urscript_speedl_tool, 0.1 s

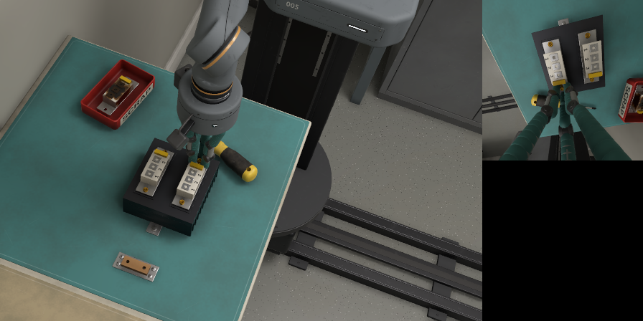R 63 991 653, 0 100 0, -98 0 -19, 11. Base. Camera 1915, 11 83 55, 99 -14 0

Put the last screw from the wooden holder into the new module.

speedl(in_tool([-0.003, -0.005, 0.012, 0.00, 0.00, 0.00]), a=5)
rq_move(240)
set_base([0.000, 0.000, 0.00])
